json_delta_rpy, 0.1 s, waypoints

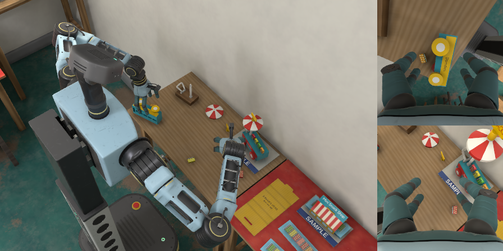R 461 -202 152, 41 50 -76, 77 -64 0, 70, tips 19 -43 131, 19 43 131, -19 43 131, -19 -43 131. L 354 210 98, 8 -18 -98, -88 -47 1, 86, tips 19 50 131, 19 -52 132, -19 -50 131, -19 52 132. Base. Camera -230 -840 1578, 35 46 -81, 78 -63 -2

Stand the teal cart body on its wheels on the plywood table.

{"right": {"position": {"x": 0.5, "y": -0.4, "z": -0.3}, "rotation": {"roll": 0.1, "pitch": 0.0, "yaw": 0.1}, "thumb": {"thumb_x": 0.0, "thumb_y": -0.1, "thumb_z": 0.0}, "index": {"index_x": 0.0, "index_y": 0.3, "index_z": 0.0}, "middle": {"middle_x": 0.0, "middle_y": 0.3, "middle_z": 0.0}, "ring": {"ring_x": 0.0, "ring_y": -0.3, "ring_z": 0.0}}, "left": {"position": {"x": -15.9, "y": 26.8, "z": -1.8}, "rotation": {"roll": -11.1, "pitch": -5.9, "yaw": -1.4}, "grip": 0.68, "thumb": {"thumb_x": 0.0, "thumb_y": -4.0, "thumb_z": 0.0}, "index": {"index_x": 0.0, "index_y": 3.0, "index_z": -1.0}, "middle": {"middle_x": 0.0, "middle_y": 5.3, "middle_z": -0.8}, "ring": {"ring_x": 0.0, "ring_y": -3.0, "ring_z": -1.0}}, "base": {"forward": 0.0, "left": -0.1, "turn_left": 0.0}}
